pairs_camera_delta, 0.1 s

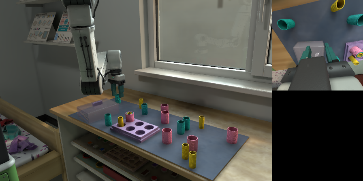R -108 23 1359, 5 95 30, 74 17 -65, 49. Base. Camera 549, -5 -95 -31

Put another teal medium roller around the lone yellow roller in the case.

position x=-6 y=-16 z=+49 rotation rx=+0.2 ry=+0.0 rz=-0.1 | base forward=+0 left=+0 turn_left=+0.0
